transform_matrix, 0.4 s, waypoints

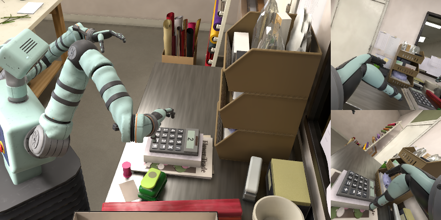R 368 -424 217, 36 15 -92, 86 34 39, 81, tips 13 -10 103, 18 88 105, 3 90 105. L 478 86 255, -8 -97 -25, -94 16 -31, 81, tips 13 10 103, 18 -89 104, 3 -89 105. Camera -102 -1097 951, 45 63 -63, 81 -58 0
right matrix: -0.367 0.856 0.364 0.368 0.930 0.337 0.146 -0.424 0.003 0.392 -0.920 0.217; gripper: 0.081; thumb: 0.013 -0.010 0.103; index: 0.018 0.088 0.105; middle: 0.003 0.090 0.105
left matrix: -0.343 -0.936 -0.080 0.478 -0.204 0.158 -0.966 0.086 0.917 -0.315 -0.245 0.255; gripper: 0.081; thumb: 0.013 0.010 0.103; index: 0.018 -0.089 0.104; middle: 0.003 -0.089 0.105

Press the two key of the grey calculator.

done
